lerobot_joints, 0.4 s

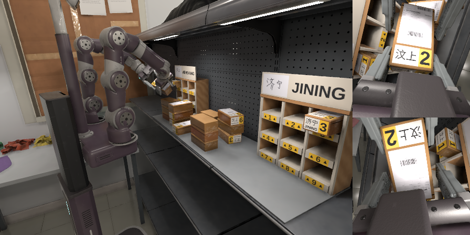R joints -3 1 -5 131 -103 -40 26, 434 -27 227, 49 66 -56, 80 -9 60, 91. L joints -4 2 -10 126 -123 -42 39, 432 39 240, 44 -60 -67, -80 8 -60, 73. Torso joints 799. Base. Camera -277 -1005 423, 60 74 -31, 77 -64 -6
{"right_j1.pos": -3.2, "right_j2.pos": 0.7, "right_j3.pos": -5.2, "right_j4.pos": 130.8, "right_j5.pos": -102.5, "right_j6.pos": -40.4, "right_j7.pos": 25.9, "right_grip.pos": 97, "left_j1.pos": -3.7, "left_j2.pos": 1.7, "left_j3.pos": -9.7, "left_j4.pos": 126.2, "left_j5.pos": -122.6, "left_j6.pos": -42.2, "left_j7.pos": 38.7, "left_grip.pos": 78, "t1.pos": 799.4, "forward.pos": 0.0, "left.pos": 0.0, "turn_left.pos": 0.0}

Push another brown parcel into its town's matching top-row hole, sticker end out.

{"right_j1.pos": 5.8, "right_j2.pos": -5.4, "right_j3.pos": -7.6, "right_j4.pos": 132.6, "right_j5.pos": -110.1, "right_j6.pos": -47.5, "right_j7.pos": 31.2, "right_grip.pos": 97, "left_j1.pos": -5.3, "left_j2.pos": 1.3, "left_j3.pos": -9.4, "left_j4.pos": 126.9, "left_j5.pos": -119.9, "left_j6.pos": -38.2, "left_j7.pos": 42.4, "left_grip.pos": 74, "t1.pos": 799.4, "forward.pos": 0.0, "left.pos": -0.2, "turn_left.pos": 0.0}
